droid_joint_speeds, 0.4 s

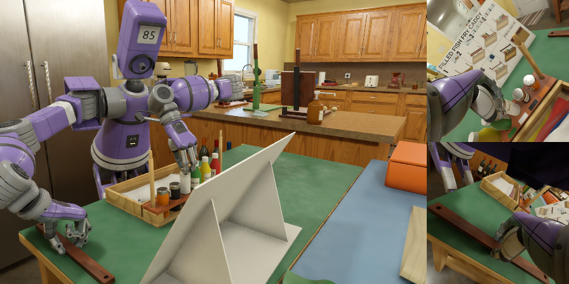R joints 108 47 -74 49 115 -97 -105, 553 -329 15, 0 0 -100, -31 95 0, 18, tips 14 30 124, 23 63 125, 6 63 125, -11 43 56. L joints 136 18 -95 108 66 -96 88, 513 2 132, -4 18 -98, -100 -6 3, 23, tips 15 -26 124, 24 -63 125, 6 -65 125, -10 -43 56. Torso joints 323. Base. Camera 1218 -372 424, -80 54 -26, 56 83 1

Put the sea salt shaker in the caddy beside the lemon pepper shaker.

[0.00, 0.00, 0.00, 0.00, 0.00, 0.00, 0.00, 0.96, 0.000, 0.000, 0.000, 0.000, 0.000, 0.000, 0.000, 0.000, 0.000, 0.000, 0.000, 0.000, -0.04, 0.00, -0.03, 0.01, -0.05, 0.02, 0.02, 0.91, 0.000, 0.000, 0.000, 0.000, 0.000, 0.000, 0.000, 0.000, 0.000, 0.000, 0.000, 0.000, 0.000, 0.000, 0.000, 0.000]
